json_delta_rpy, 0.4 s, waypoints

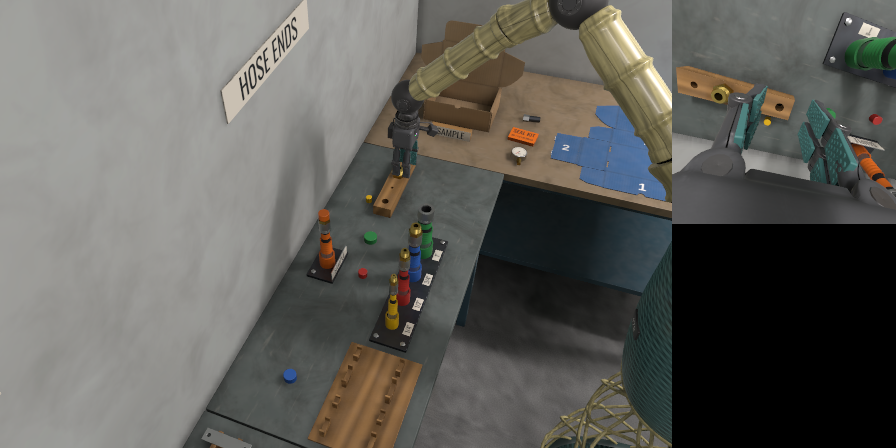R 753 -534 194, -1 1 -100, 14 99 1, 50. Base. Camera 555 838 1388, 20 -66 -72, -97 -25 -4

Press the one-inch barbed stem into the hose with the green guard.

{"arm": {"position": {"x": 36.9, "y": -128.3, "z": -69.6}, "rotation": {"roll": -0.3, "pitch": -0.1, "yaw": 0.0}}}
